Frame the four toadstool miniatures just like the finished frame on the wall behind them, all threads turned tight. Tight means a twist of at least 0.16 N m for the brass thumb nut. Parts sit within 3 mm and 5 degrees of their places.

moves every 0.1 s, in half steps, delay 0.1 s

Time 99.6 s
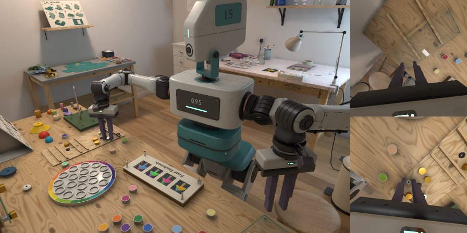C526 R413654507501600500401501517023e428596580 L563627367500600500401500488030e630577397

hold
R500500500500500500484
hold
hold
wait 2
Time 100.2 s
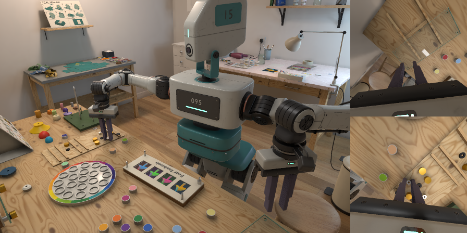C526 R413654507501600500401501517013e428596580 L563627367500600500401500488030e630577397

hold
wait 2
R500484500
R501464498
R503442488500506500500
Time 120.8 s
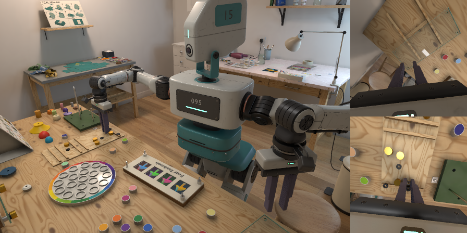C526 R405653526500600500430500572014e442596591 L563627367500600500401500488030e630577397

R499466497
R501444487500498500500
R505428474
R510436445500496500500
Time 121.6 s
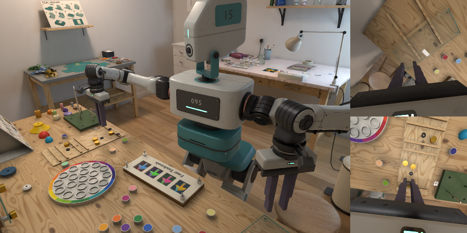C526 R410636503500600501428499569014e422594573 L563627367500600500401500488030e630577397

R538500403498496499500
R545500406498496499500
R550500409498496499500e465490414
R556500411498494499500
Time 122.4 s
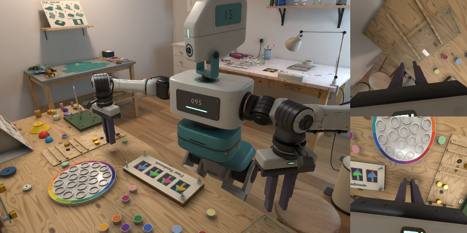C526 R434636463500600501423499564014e408591530 L563627367500600500401500488030e630577397

R562504421498496499500e505474412
R556508431498496499500e510474425
R545516446e510484443
R526520466498498499500
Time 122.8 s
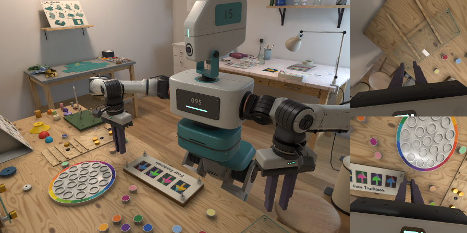C526 R446638448500600501422499562014e410586512 L563627367500600500401500488030e630577397

R512520483
R505512494
hold
hold
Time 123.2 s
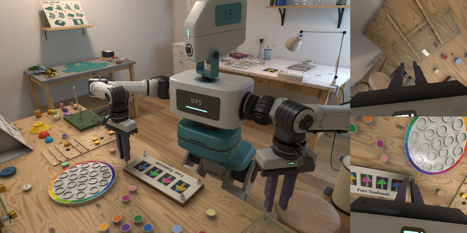C526 R448640446500600500421500562014e411587510 L563627367500600500401500488030e630577397

R499500502
hold
R500504500
R498510499
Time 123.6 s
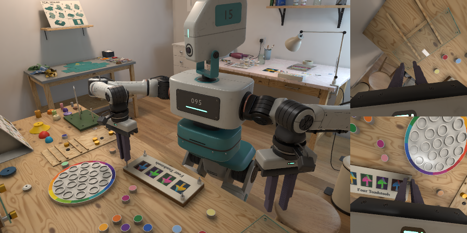C526 R448641446500600500421500562014e411587510 L563627367500600500401500488030e630577397

R498512499
R498510499
R500510500
R500510500
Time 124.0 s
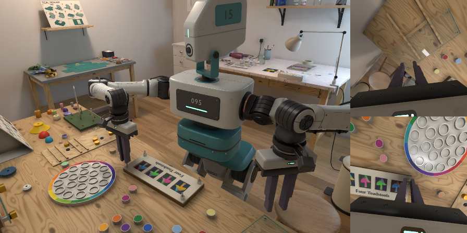C526 R447643446500600500421500562014e410588510 L563627367500600500401500488030e630577397

R500510500
R500510500
R500510500
R500512500
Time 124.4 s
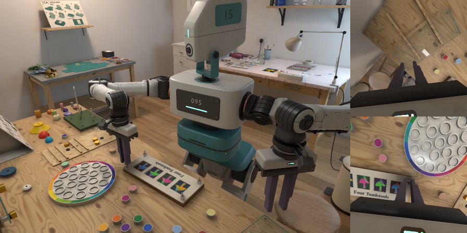C526 R447645446500600500421500562014e410589510 L563627367500600500401500488030e630577397

R500516500
R500500500
hold
hold
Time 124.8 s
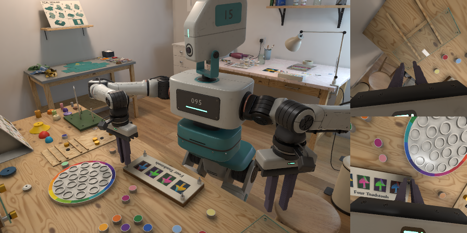C526 R447645446500600500421500562014e410589510 L563627367500600500401500488030e630577397

hold
hold
hold
R500500500500500500510
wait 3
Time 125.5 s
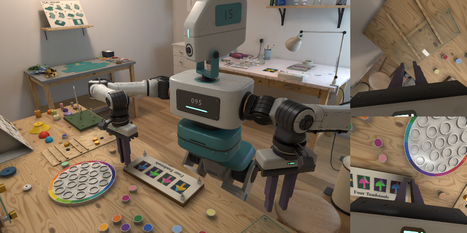C526 R447645446500600500421500562024e410589510 L563627367500600500401500488030e630577397

hold
hold
R500492500 L497502497500504500500
R500478500 L492502494500508500500
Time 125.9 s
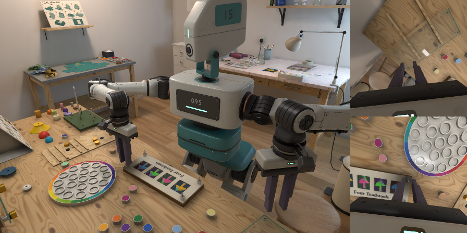C526 R447644446500600500421500562024e410589510 L563627366500600500401500489030e630577396

R486464507500506500500 L482506485500516500540
R462454520500520500500 L471510476500526500540
R438460531500530500500 L464512473500534500540
R421472539500534500500 L460512471499536502540
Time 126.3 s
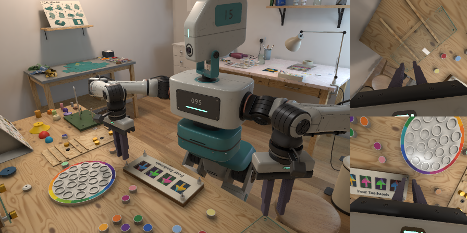C526 R440636450500600500430500571024e409586516 L557629362500600500400500508030e624573393

R412482544500536500500 L461512469499538502540
R409488545500536500500 L462512467498538499540
R409490545500536500500 L462514467498538499540
R409490545502536501500 L461516469499538502540e459488484
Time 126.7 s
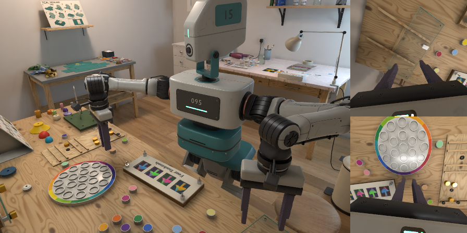C526 R420632459501600499453501588024e409587531 L548632355500600500407500537106e615571389

R412490544502536501500 L463518470499538502522
R412490544499536502500 L465522471499536502500
R409490545499536502500 L466528474499536502500
R409490545502536501500 L470534475499538502500
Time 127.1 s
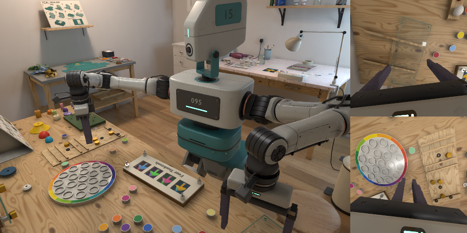C526 R400630469501600499479501598024e409588540 L540637348500600500421499562128e606570385

R412490544502536501500 L476536480498536499500
R412490544501536503500 L486536487498530499500
R417490542501534503500e503490508 L493530492499522502500
R429492536499528502500 L497522497499516502500
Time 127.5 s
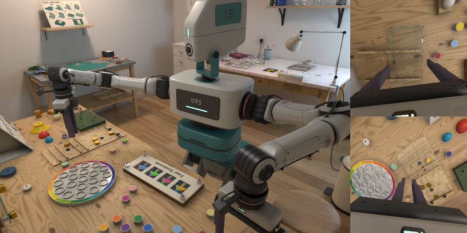C526 R382628478501600500503500600024e410587542 L537644345500600500437500577128e601573383

R445492525499522502500 L500512500500510500500
R464496517502514501500
R481498509502508501500
hold
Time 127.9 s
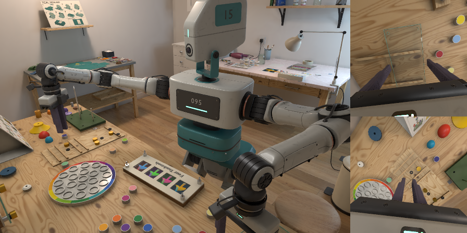C526 R372627483501600500518500598024e410586542 L536646345500600500442500581128e601574383

hold
R500500500
hold
hold
L501504498
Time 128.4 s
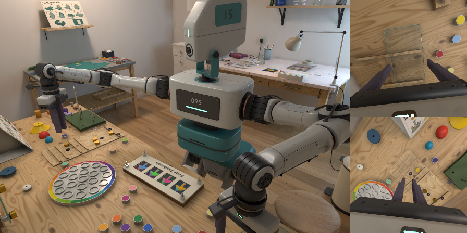C526 R371627483500600500519500598024e410586542 L536646345500600500442500581128e601574383

L502508496
L504512495
L503514497
L503518499
